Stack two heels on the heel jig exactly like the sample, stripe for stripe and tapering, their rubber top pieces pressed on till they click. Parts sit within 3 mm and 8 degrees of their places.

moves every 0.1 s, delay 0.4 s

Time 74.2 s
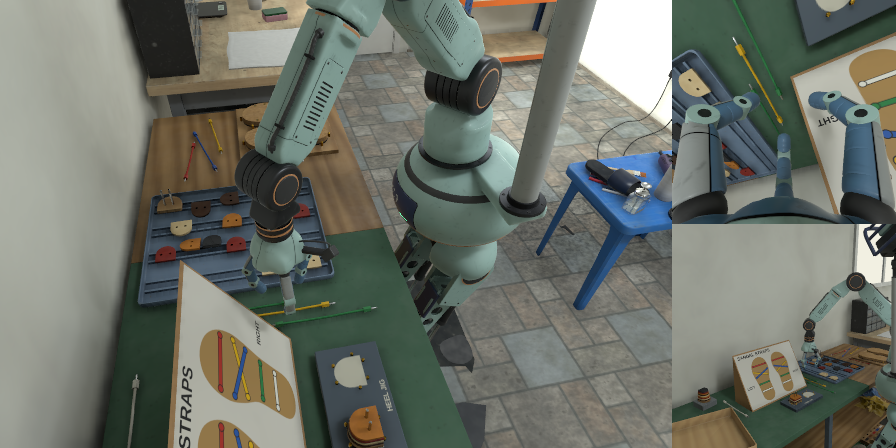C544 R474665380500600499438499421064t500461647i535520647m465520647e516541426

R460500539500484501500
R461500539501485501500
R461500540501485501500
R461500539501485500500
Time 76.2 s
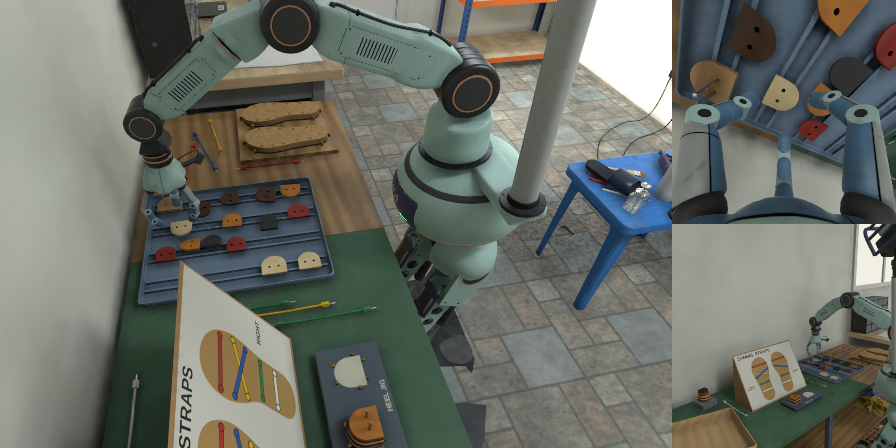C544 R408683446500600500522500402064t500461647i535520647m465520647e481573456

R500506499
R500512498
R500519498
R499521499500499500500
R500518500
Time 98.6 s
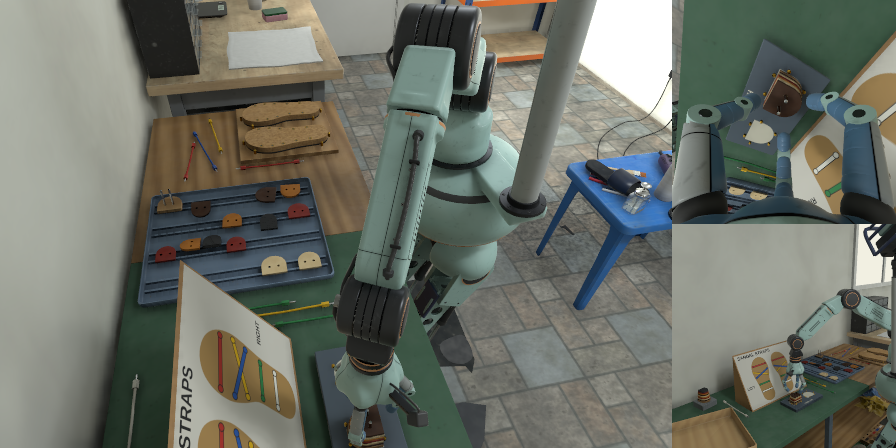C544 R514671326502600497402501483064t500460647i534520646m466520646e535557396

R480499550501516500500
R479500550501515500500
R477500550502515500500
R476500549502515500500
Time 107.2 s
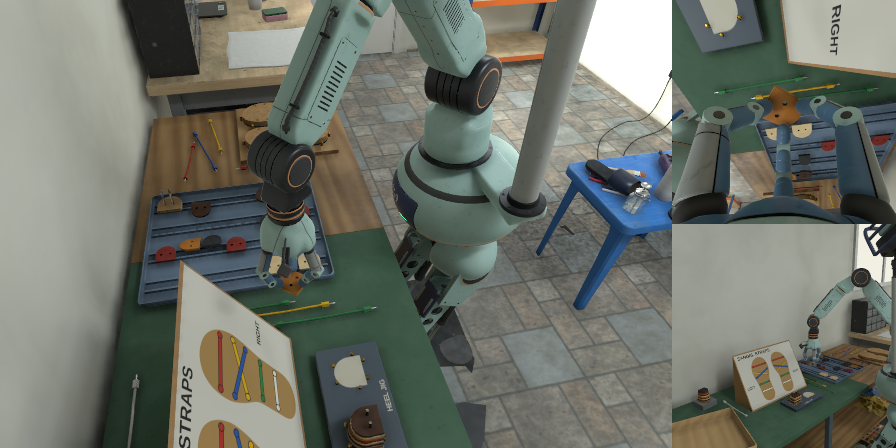C544 R484660375499600500409500541031t500476646i522512646m480511646e525537423

R527500453499484500500
R527500453499484500500
R526501455499484500500
R524502457499484500500
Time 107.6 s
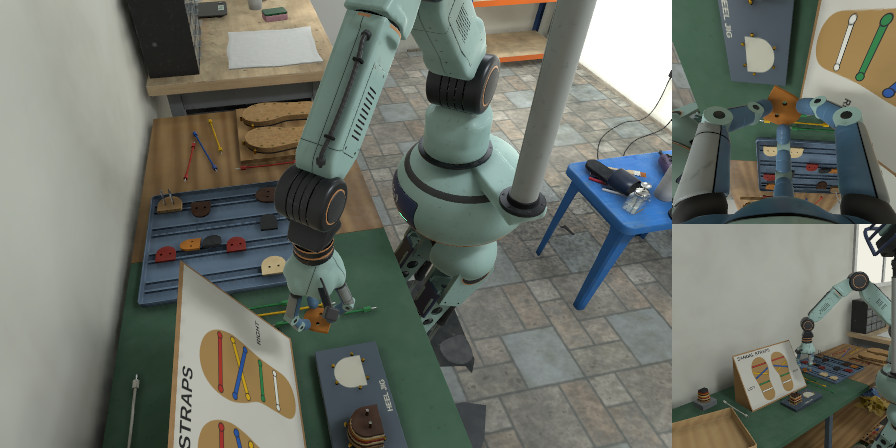C544 R496660354500600500401500516031t500476646i522512646m480511646e530542413

R520506464500487500500
R515509474500491500500
R508511486499495500500
R503511495
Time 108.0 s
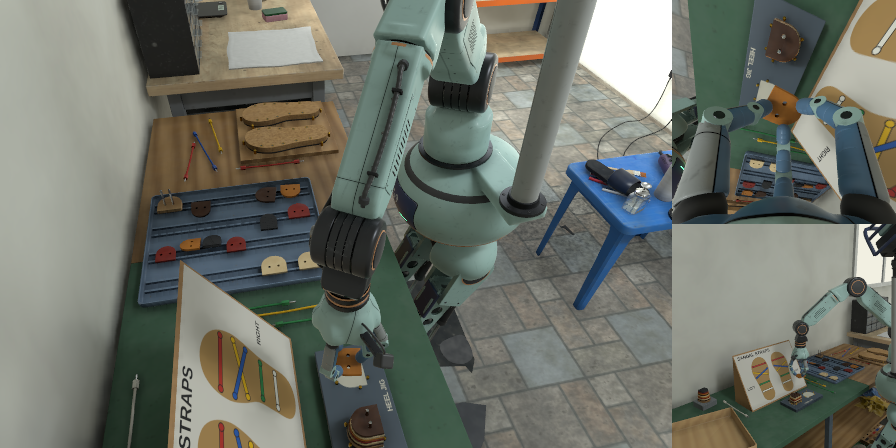C544 R509660332500600499401500489031t500476646i522512646m480511646e535550402

R501507500
R500502500
hold
hold
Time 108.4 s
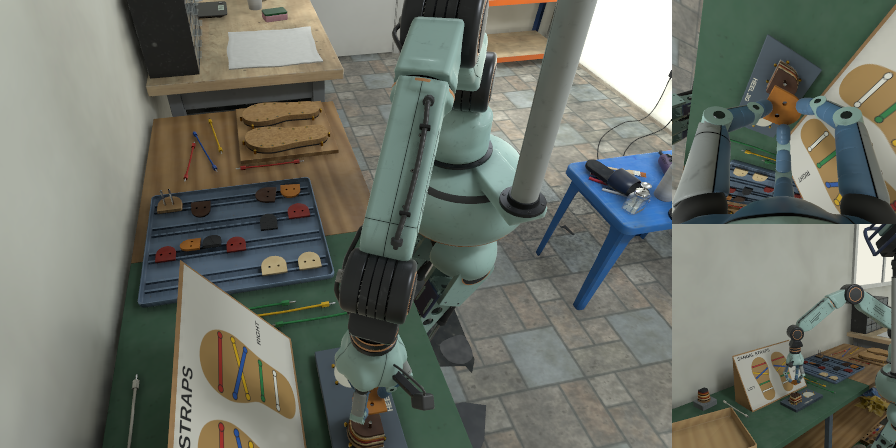C544 R514665325500600499402499480031t500476646i522512646m480511646e536556396

hold
R499508500500501499500
R499516500
R499521500500501499500
R500522500500501500500
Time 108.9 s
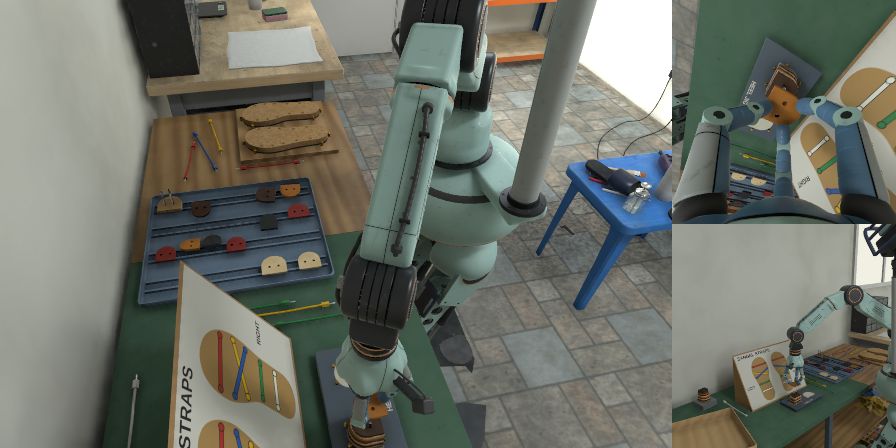C544 R514665325500600499402499480031t500476646i522512646m480511646e536556396

R500517501
R500510501
R500508500
R500508500
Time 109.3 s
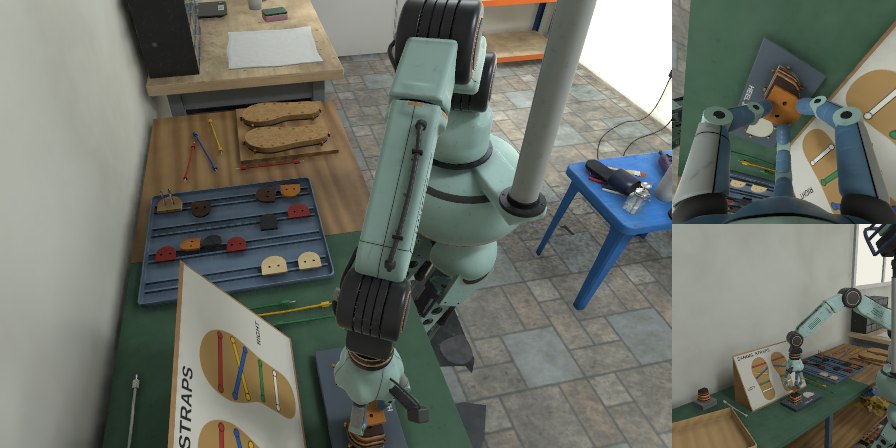C544 R513673325501600499402501482031t500476646i522512646m480511646e535560394

R500507500
R500506500
Rt500511495i484491492m515492491
Rt500500499i496498498m502499498
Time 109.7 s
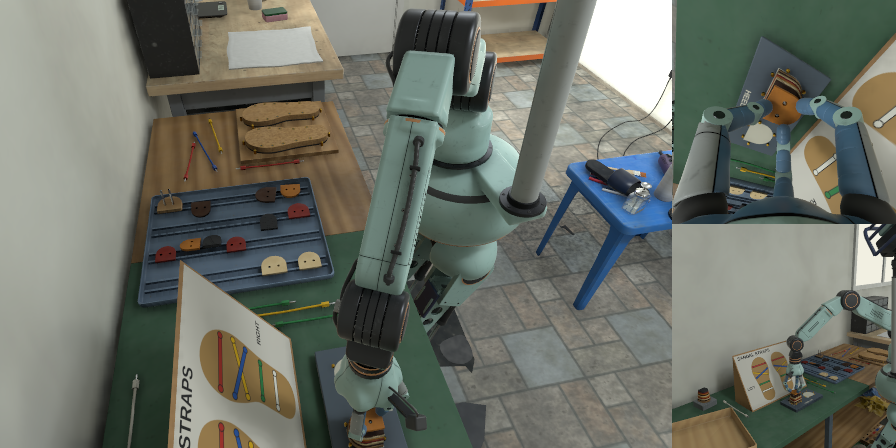C544 R513677325501600499402500482031t500476646i522512646m480511646e534563392

Rt500492501i505504500m493505500
Rt500491501i507505501m491506501
Rm491506501
Rm496503501
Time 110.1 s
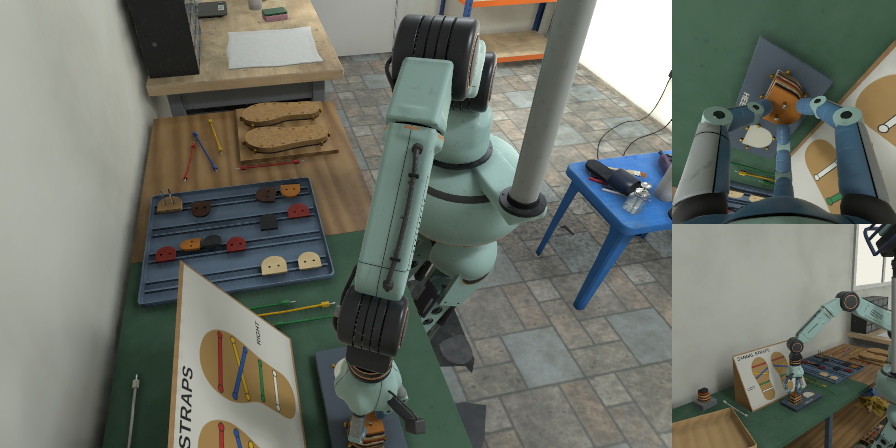C544 R513679325501600499402500482032t500475645i522512646m480510645e534563392

Ri501501500
hold
hold
R500495500t500501500
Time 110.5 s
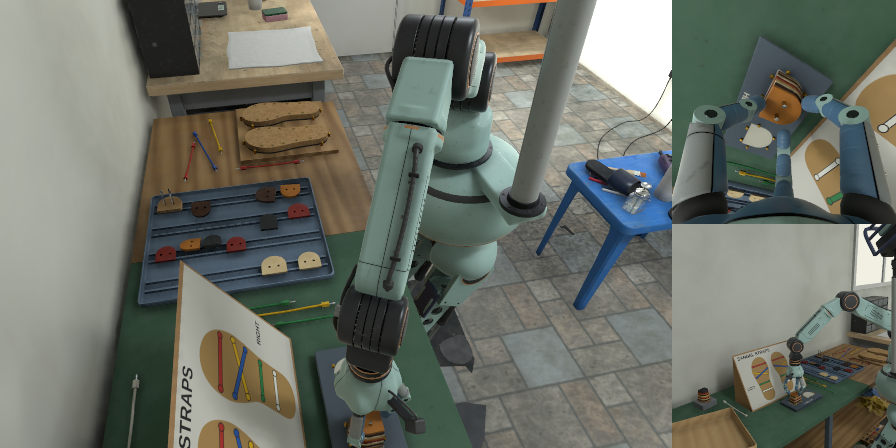C544 R513679325501600499402500482050t500467646i528517647m472517647e534563392

R499488501
R499478503500501500500
R497473507500503500500t500505500i496497500m504497500
R492475517500506500500t500504499i494496498m506496498
R487481530501511500500t500503500i497498500m503498500
R483489540501515499500t500506498i492496497m508495497
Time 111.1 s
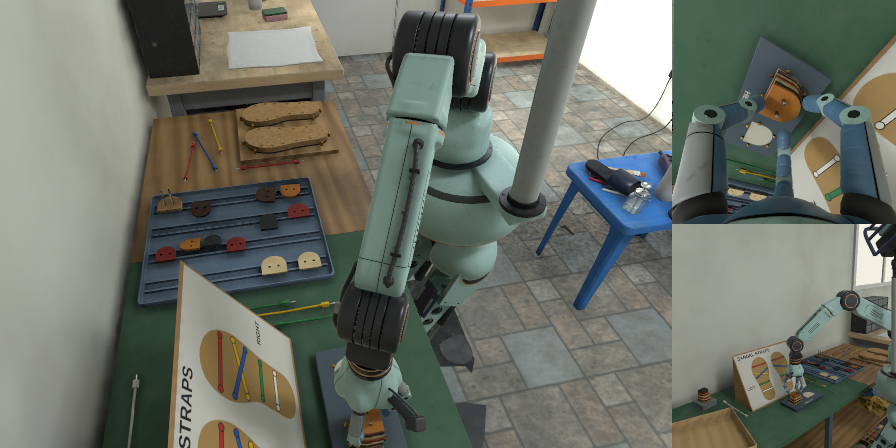C544 R513675325501600499402500482049t500468646i528517647m472517647e535560394

R480496545501517499500t500499500i501501500m499500500
R478500547501518500500t500506498i492495497m508495497
R477500547501518500500t500498502i503501502m497502502
R476500547501518500500
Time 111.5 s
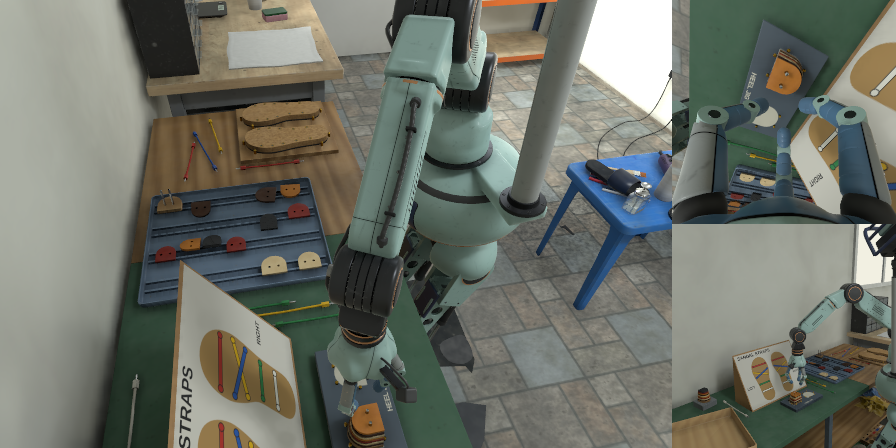C544 R509666335500600499400500495039t500472646i524514646m476514646e533550403

R475500547501518500500t500497501
R474500547501519500500t500499500
R474500547501519500500i501501500
R474500545501518500500
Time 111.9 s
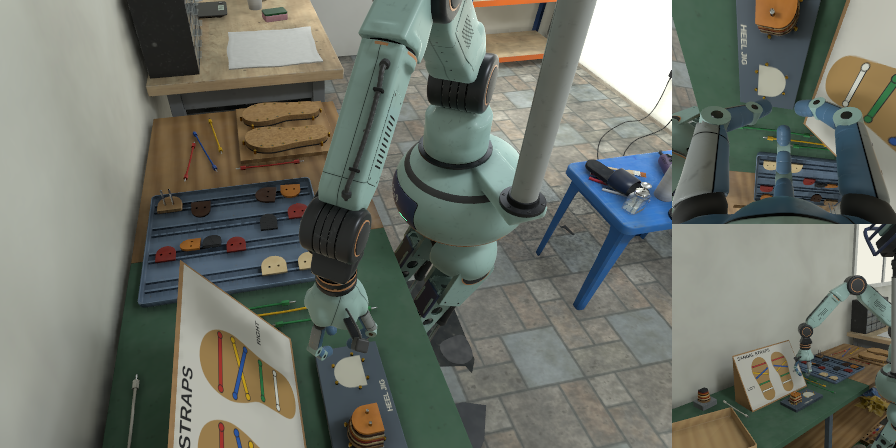C544 R499665355501600499402501521033t500474646i521512645m479512646e528542414

R472500545501518501500
R472501545501518500500
R471500544501518500500
R470500542501518501500
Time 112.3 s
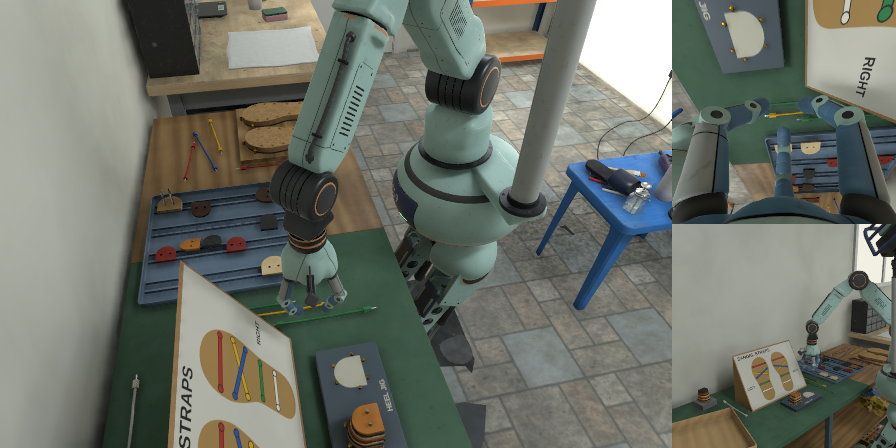C544 R488665375501600499412501547039t500473647i524514647m476514647e523538424

R469500543501519501500
R469500543501519500500
R468500542501518500500
R467500540500518500500
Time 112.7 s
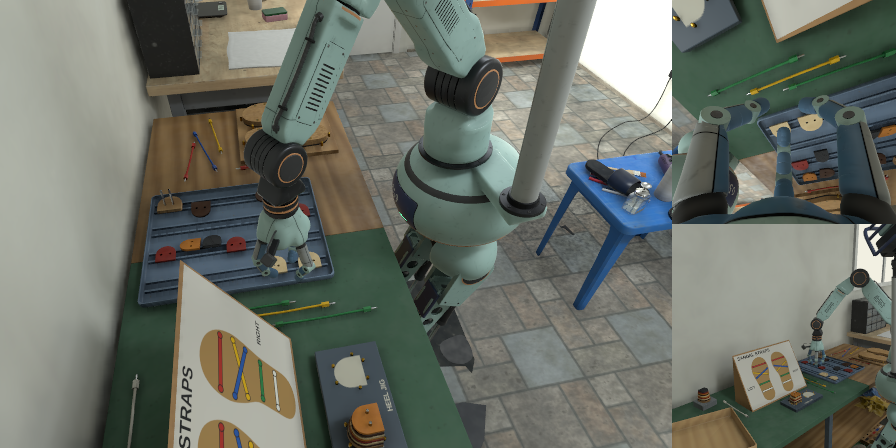C544 R476665394501600499428501569039t500473647i524514647m476514647e518536433

R466501540500518501500
R467503539501517501500
R469506536501516500500
R474516530501514500500
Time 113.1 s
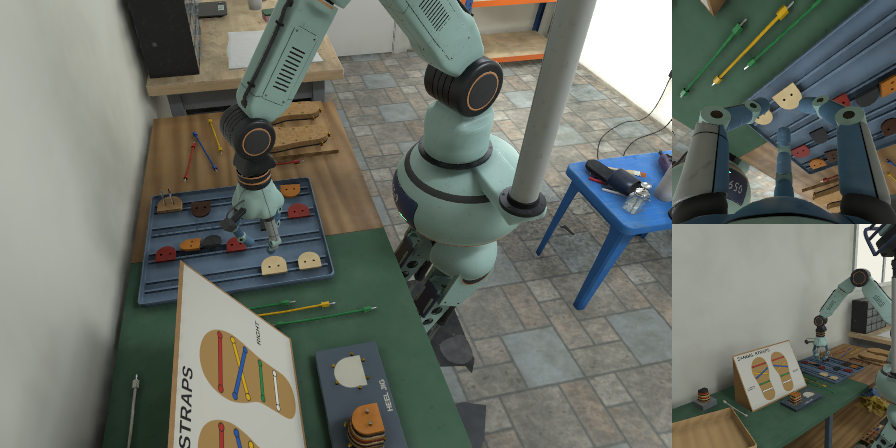C544 R460665415501600499453501588039t500473647i524514647m476514647e511537442

R481526521501510501500
R489531512500506501500
R495530505
R498524502
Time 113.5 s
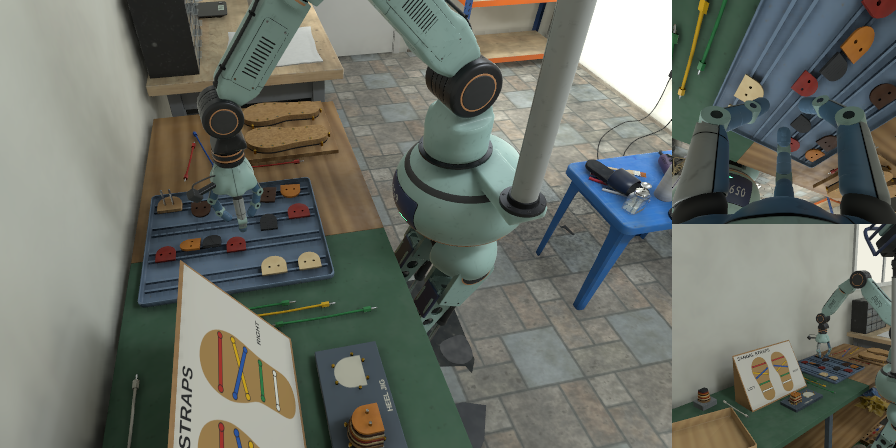C544 R447669430501600500476501597039t500473647i524514647m476514647e503542449

R499515500
R500507500
hold
hold
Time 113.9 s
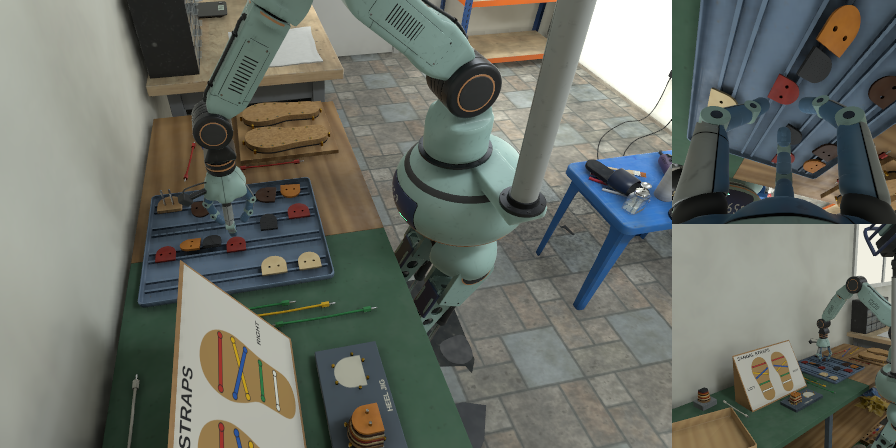C544 R444680434501600499481501598039t500473647i524514647m476514647e496550449

R500500500
hold
hold
R500505500
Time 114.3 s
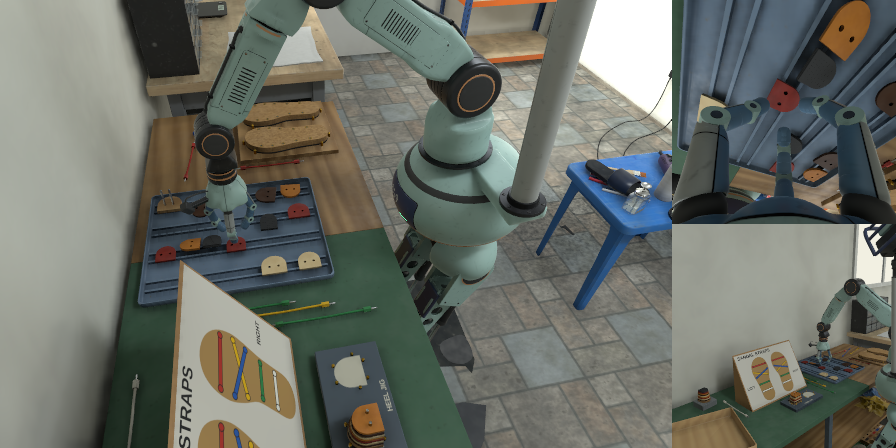C544 R444683434500600500481500598039t500473647i524514647m476514647e495551449

R500510500
R500515500500499500500
R500518500
R500515500
R501510500
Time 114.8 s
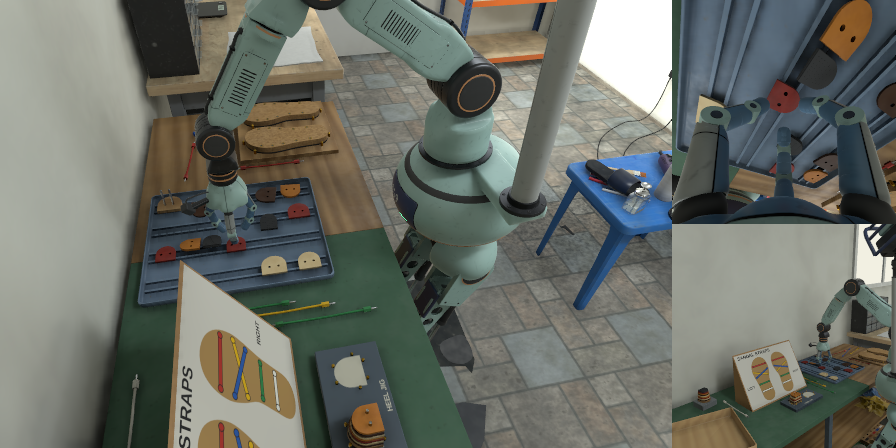C544 R443686434500600500481500598039t500473647i524514647m476514647e494553448

R501505500
R500502500
hold
Rm505497500
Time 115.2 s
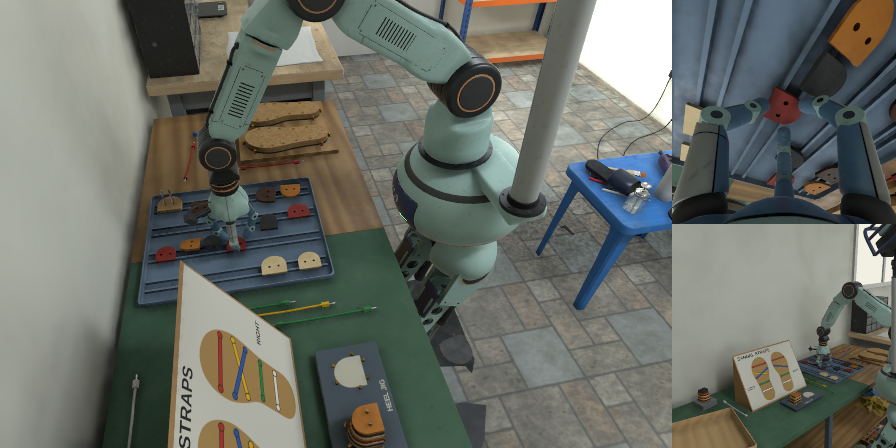C544 R444691434500600500480500598039t500473647i524514647m476514647e491557448

hold
Rm502499500
Rt500506498i492496497m507496496
hold
Rt500506498i493496498m507496497
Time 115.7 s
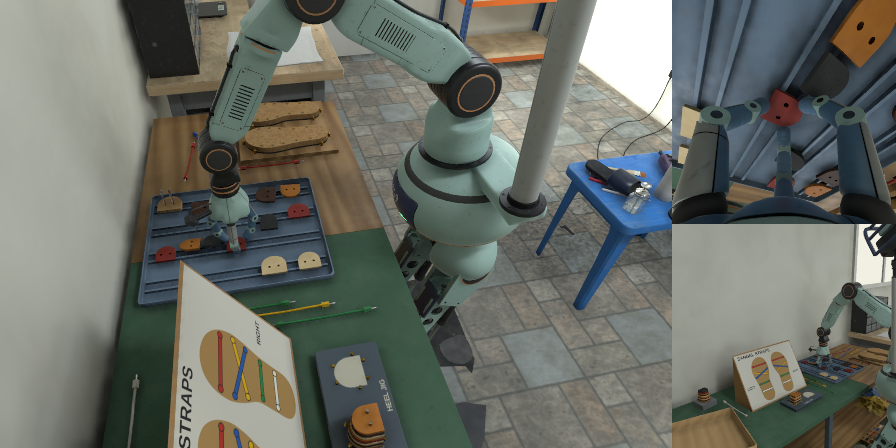C544 R444692434500600499480501598038t500472647i524514647m478512647e491557448

Ri494497498
Rt500504499i493496498m507496498
Rt500505498i492495497m508496497
R500499500t500506498i491495496m509495496
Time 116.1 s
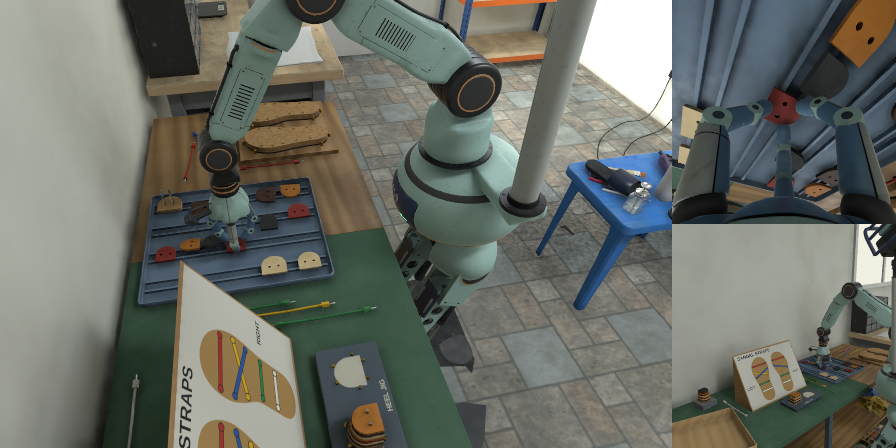C544 R444692434500600500480500598030t500476645i521512646m481511646e491557448

R500494499t500507498i490494496m510495496
R500486499t500508497i489494495m511494495
R501477500t500509496i488493494m512494494
R500468501t500510496i487493494m513493493
R500458500t500511496i486492494m514492493
R502453497500498499500t500512495i485491493m515492492
R506454492500496499500i484491492m516491492
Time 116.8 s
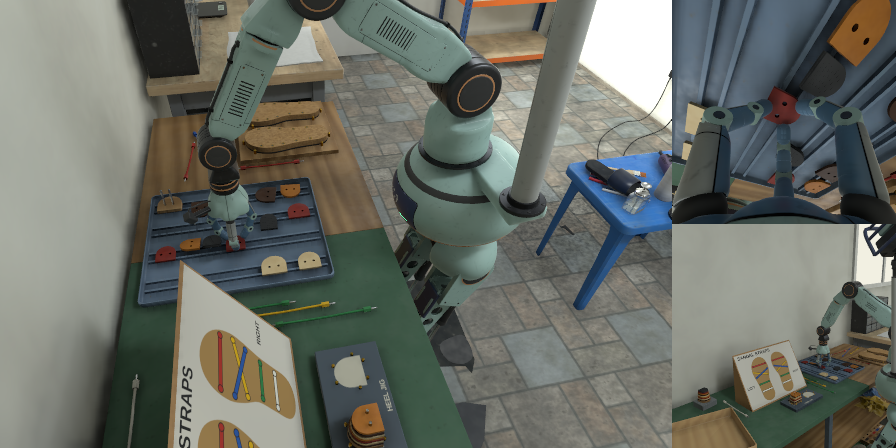C544 R444687434500600500480500598030t500476646i521512646m481510646e494553448

R513462483501493500500t500513494i483490491m517491491
R521473473501489500500t500514494i482490490m518490490
R527485465500486499500t500515493i481489489m519489489
R530494461500483499500t500516493i480488489m520489488
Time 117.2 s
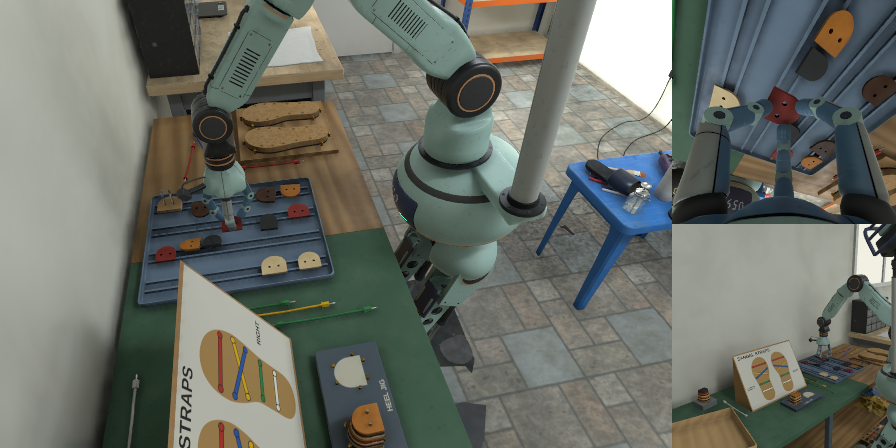C544 R444669433500600499478501598030t500476646i521512646m481510646e504541450

R532498458500482500500t500517492i479488488m521488487
R533500457499482500500
R533500457499482499500
R531500458500482499500
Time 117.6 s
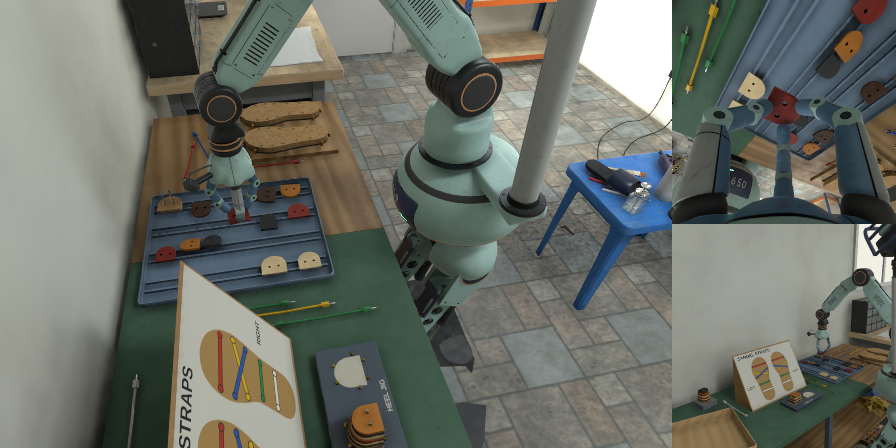C544 R454659421500600500461500592030t500476646i521512646m481510646e513535445

R532500458500482499500
R533500457499482500500
R533500457499482500500
R532500458499482499500
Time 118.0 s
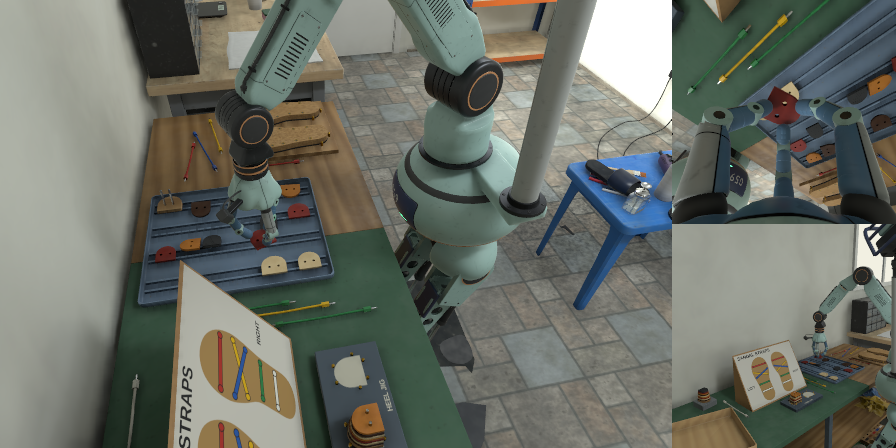C544 R468658402500600500438500578030t500476646i521512646m481510646e519534437

R532500457499482499500
R531500456500482500500
R530500456500482500500
R530500455499482499500
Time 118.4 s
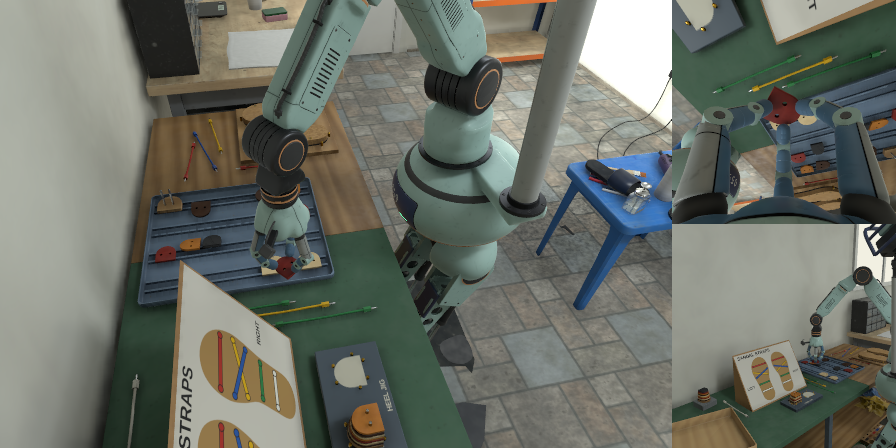C544 R482658384500600500419499559030t500476646i521512646m481510646e525534429

R529500455499482499500
R528500455499482500500
R527500454499481500500
R525500453499481499500
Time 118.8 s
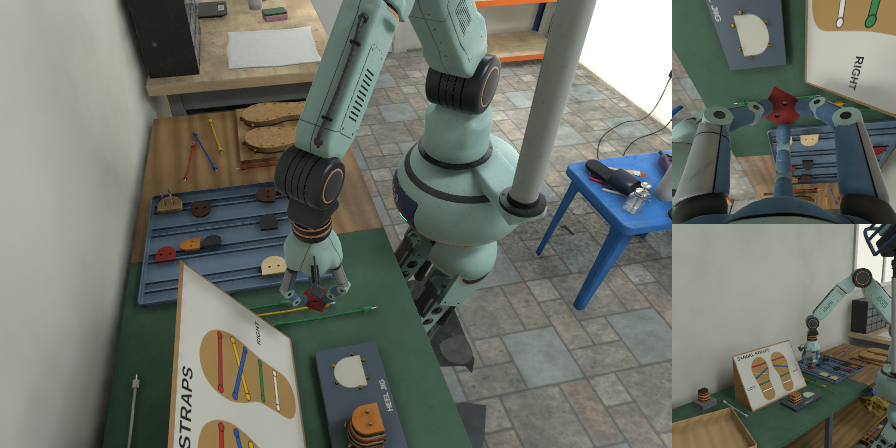C544 R496658365500600500406499534030t500476646i521512646m481510646e530538419

R520500453499482499500
R515500456499483500500
R509503464499487500500
R503508474499491500500
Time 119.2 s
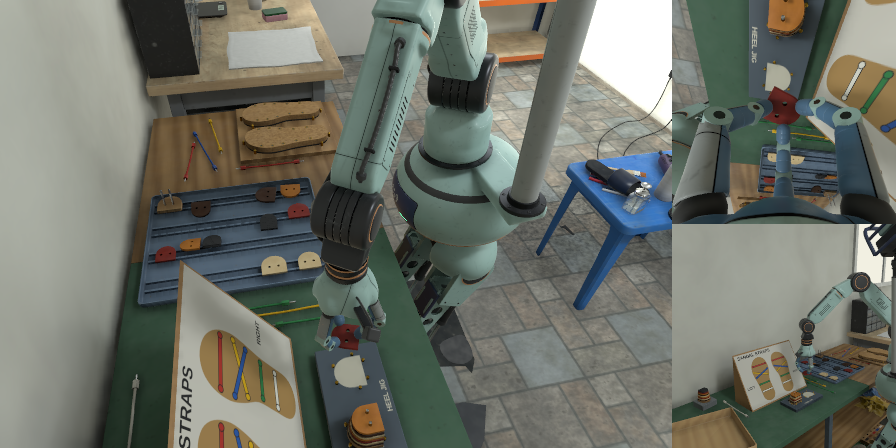C544 R508658345500600500400500507030t500476646i521512646m481510646e535544408

R500512485499495500500
R500513493
R500510498
hold
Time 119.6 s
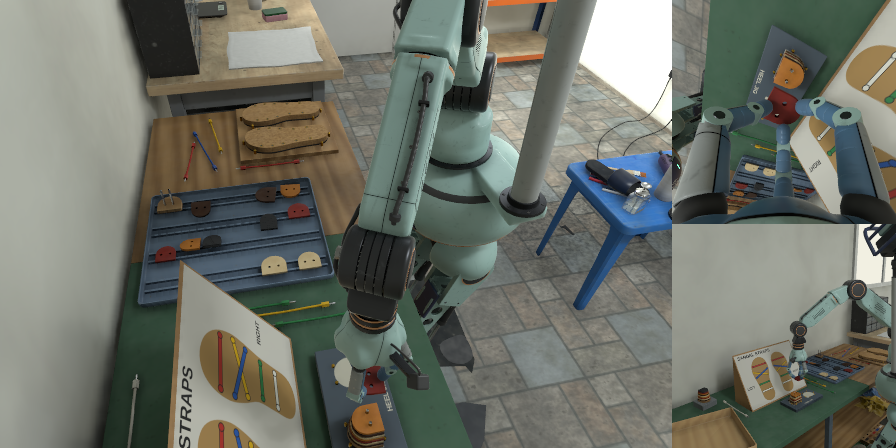C544 R514659328500600500401500485030t500476646i521512646m481510646e536553398

hold
hold
hold
hold
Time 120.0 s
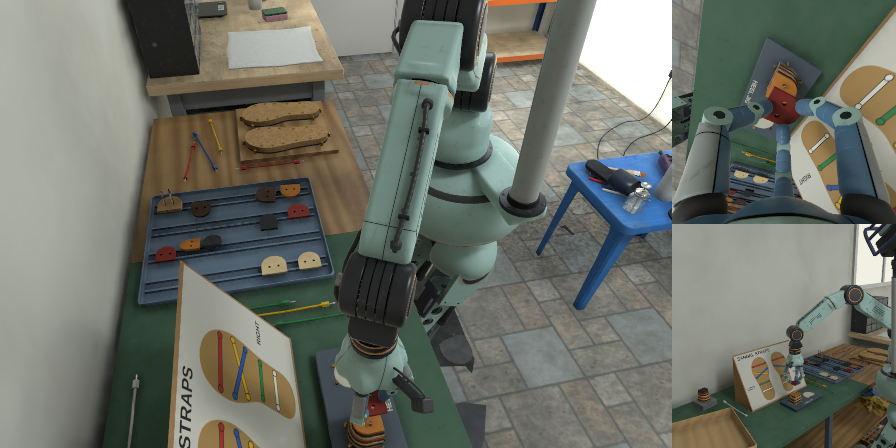C544 R514664325500600499402500482030t500476646i521512646m481510646e536556396

R500508500500499500500
R500517500
R500524500
R500526500
R500519500
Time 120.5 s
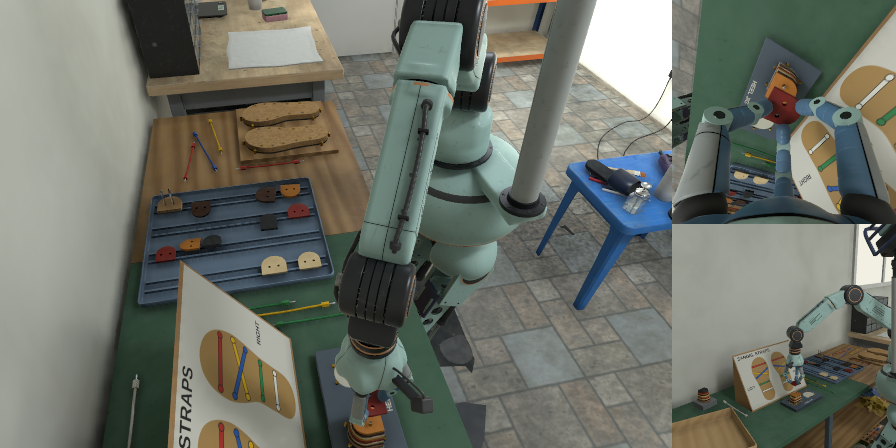C544 R514664325500600499402500482030t500476646i521512646m481510646e536556396

R500511500
R500507500
R500507500
Rt500511495i485491492m515492492
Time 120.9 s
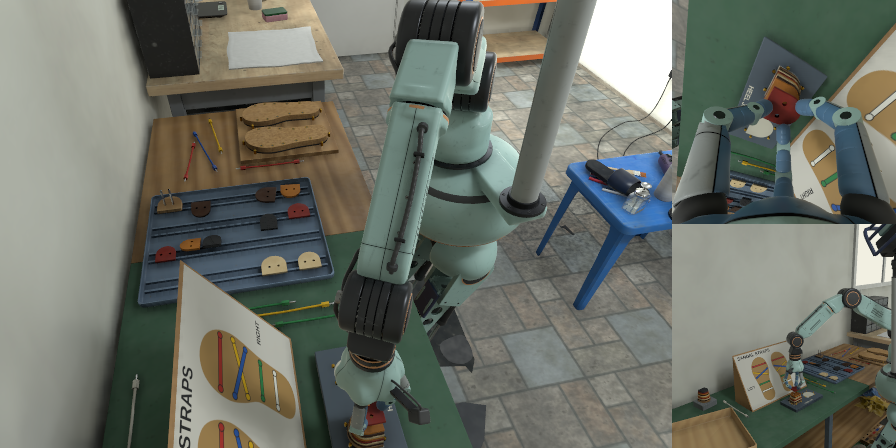C544 R514674325500600499402500481030t500476646i521512646m481510646e535561393

Rt500500499i497498498m502500498
Rt500493501i506503501m493505501
R500500500t500492501i507504501m491506501
Rt500493501i508505501
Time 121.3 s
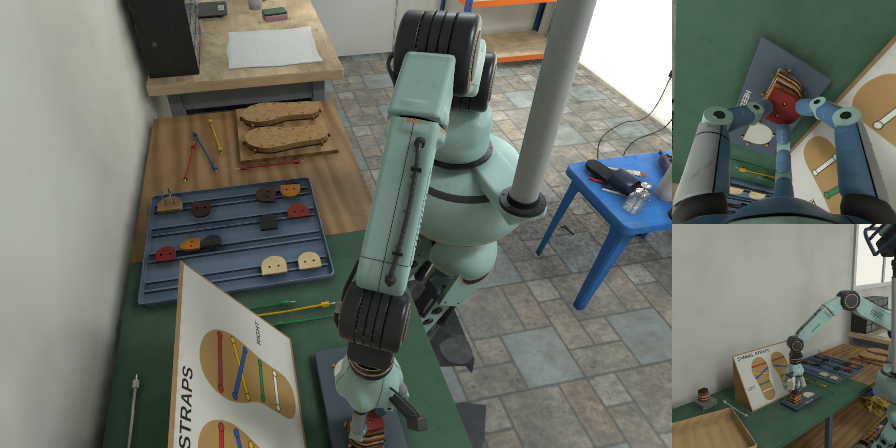C544 R514678325500600499402500481030t500476646i521512646m481510646e535563392

Ri504502501
Rt500499500i501501500m499501500
hold
hold
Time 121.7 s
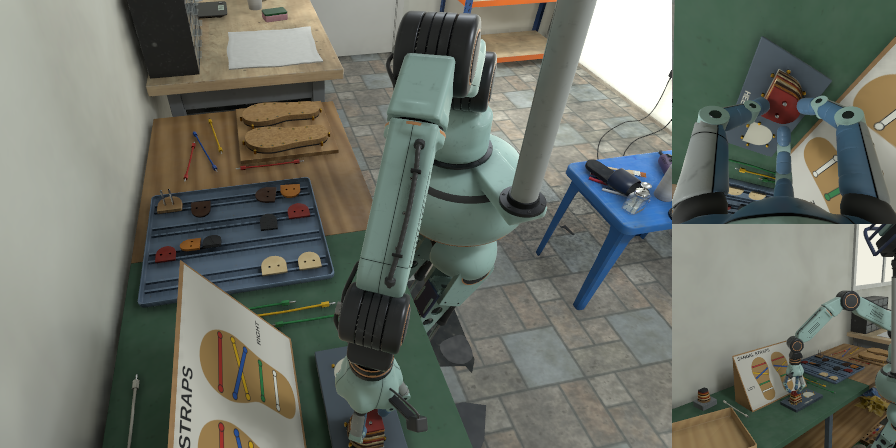C544 R514677325500600499402500481043t500470646i525514646m475514646e535563392

R500494500
R500487501
R498480505500501500500
R494475512500504500500
R488478524500508500500
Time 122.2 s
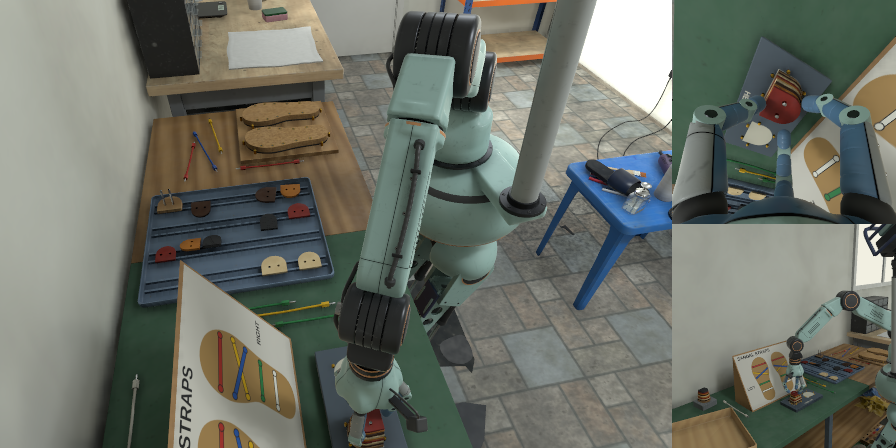C544 R514677325500600499402500481048t500468646i528516646m473516646e535562393

R483484536500512500500
R479492544501515500500
R477498547501516499500
R477500548501517499500
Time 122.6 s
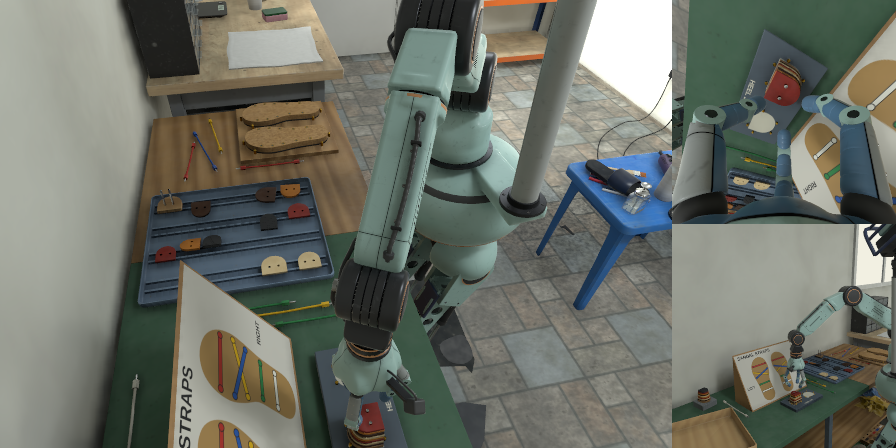C544 R510667332500600498401500490048t500468646i528516646m473516646e534554399

R477500548501516500500
R477500548501516500500
R477500549501517500500
R476500547500517500500
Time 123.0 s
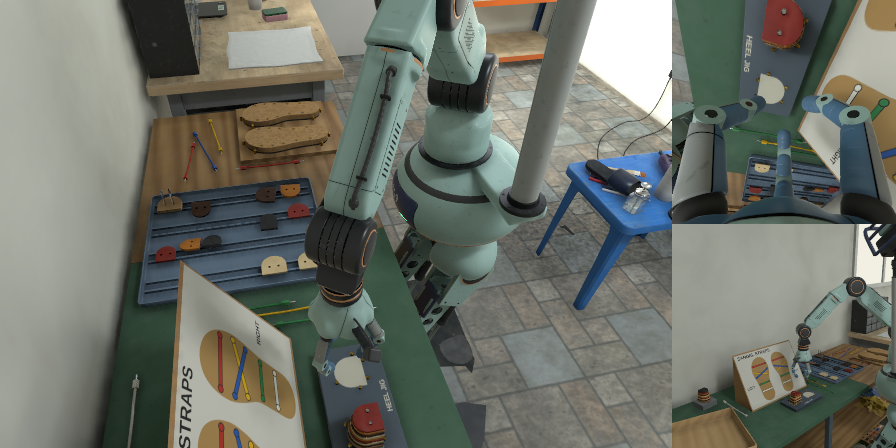C544 R501665350501600499401501511048t500468646i528516646m473516646e530545410

R475500547500517500500
R474500547500517500500
R473500546500516500500
R471500546500517500500
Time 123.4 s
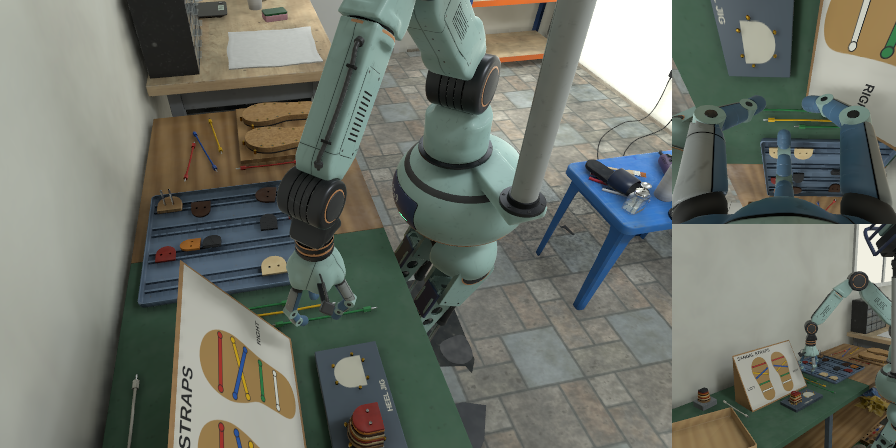C544 R489665374501600498408501539048t500468646i528516646m473516646e525539421

R470501545499517499500
R468500544498517499500
R468500543498517499500
R466500542498518499500
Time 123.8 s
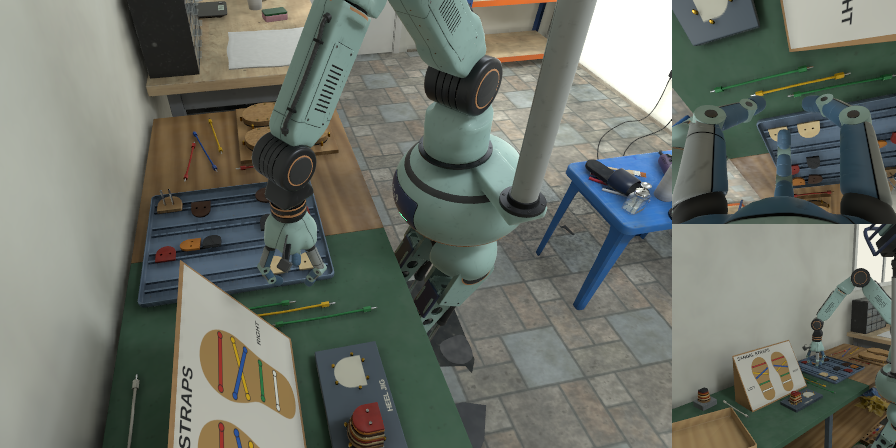C544 R479665391501600497418502558048t500468646i528516646m473516646e520536432

R465500539498517499500
R462500538497517498500
R460500537496517497500
R459501534496517497500
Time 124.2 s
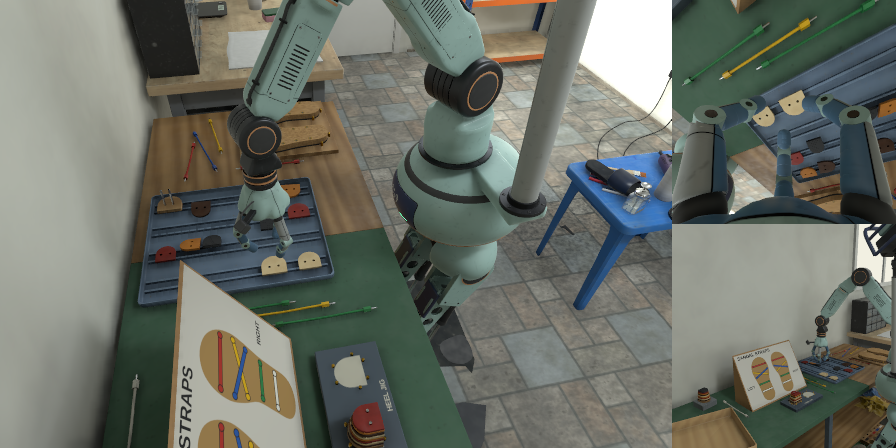C544 R465665410502600493436506577048t500468646i528516646m473516646e513536442

R457501532496517497500
R459502527495515497500
R463505522495513498500
R470516517496511498500
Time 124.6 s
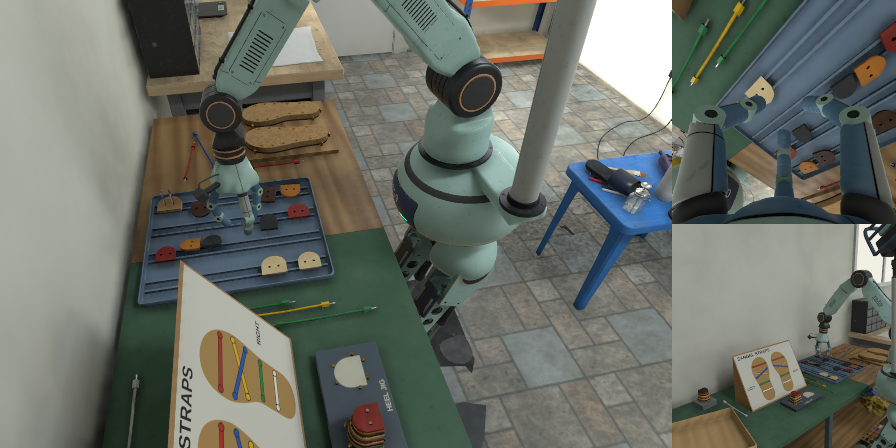C544 R446665427504599486462515591048t500468646i528516646m473516646e504541451

R478526512497508498500
R488532506498504499500
R495532503
R499525501
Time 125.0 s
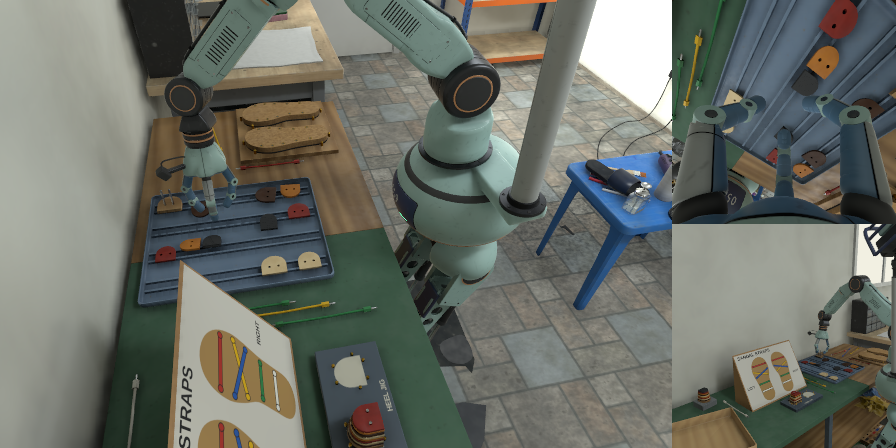C544 R432669436505598479478522595048t500468646i528516646m473516646e494550457

R500515500
R500507500
hold
hold
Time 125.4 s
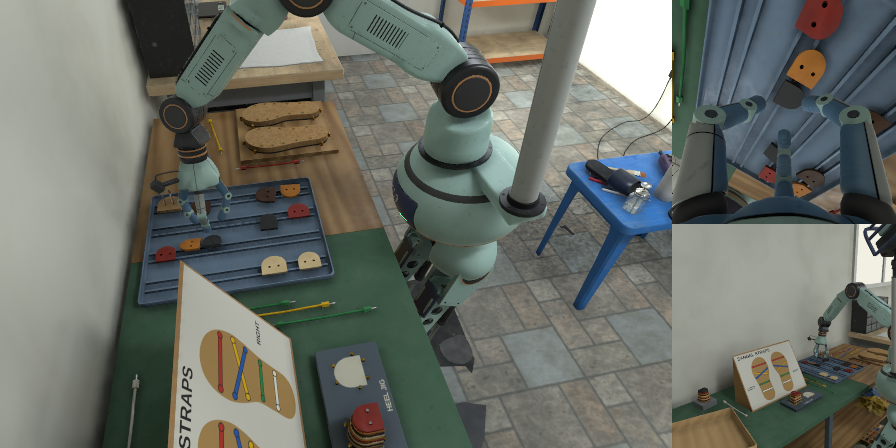C544 R429681437505597477482524595048t500468646i528516646m473516646e488559458

hold
hold
R500505499500501500500
R500510499
R500515500
